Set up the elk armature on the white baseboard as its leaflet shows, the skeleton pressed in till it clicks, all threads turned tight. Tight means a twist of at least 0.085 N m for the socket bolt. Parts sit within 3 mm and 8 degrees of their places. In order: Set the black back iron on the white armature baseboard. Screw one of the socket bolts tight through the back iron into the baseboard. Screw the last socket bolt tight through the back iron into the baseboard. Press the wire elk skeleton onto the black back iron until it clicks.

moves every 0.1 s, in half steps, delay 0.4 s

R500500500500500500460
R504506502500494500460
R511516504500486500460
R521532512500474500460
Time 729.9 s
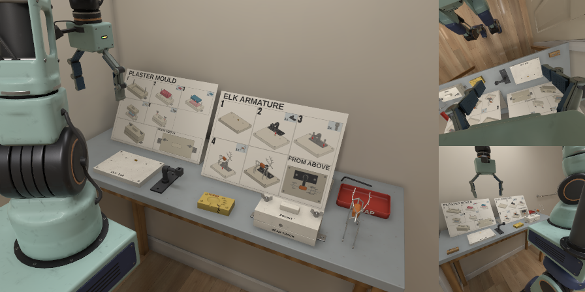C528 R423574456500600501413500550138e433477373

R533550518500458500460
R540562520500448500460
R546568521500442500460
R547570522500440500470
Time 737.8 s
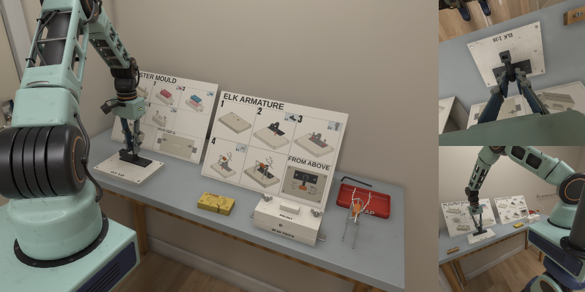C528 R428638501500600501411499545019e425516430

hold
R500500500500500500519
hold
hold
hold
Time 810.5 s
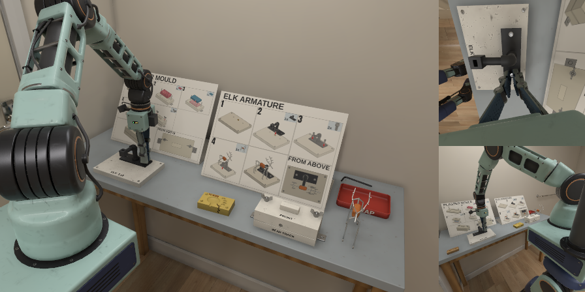C528 R438646497499600499531501595007e421520432

R501500502499554498500
hold
R500500500502502499500
hold
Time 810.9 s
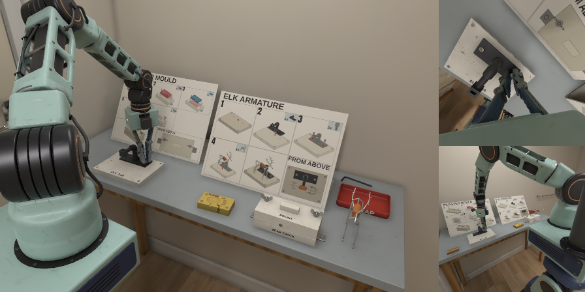C528 R439646497499600500590501544007e414523432

hold
R501500502500484500510e498502501
R500500500500464500508
R502500499500440500500
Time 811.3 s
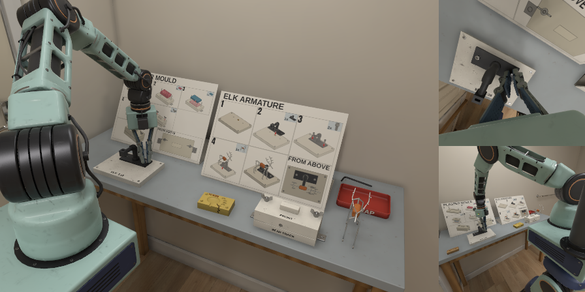C528 R439646497500600500596500529007e412524431

R502500499500416500500
R500500500498402501500
R500500500498394501500
R500500500500392500500
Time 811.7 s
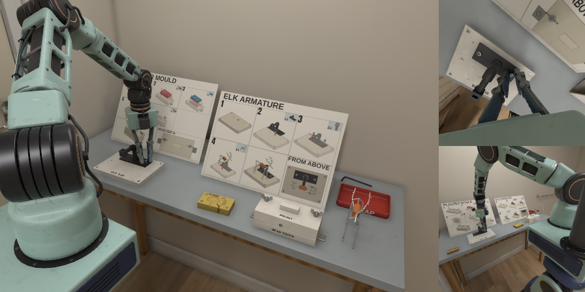C528 R439646497500600500589500546016e412524431

R500500500500390500500
R500500500500388500500
R500500500500388503500
R499500498500388503500
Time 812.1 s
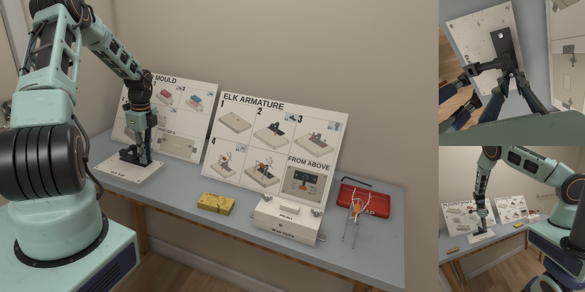C528 R439646497500600500533500594016e418521432

R500500500500390500500
R500500500500390500500
R500500500498390501500
R500500500498388501500
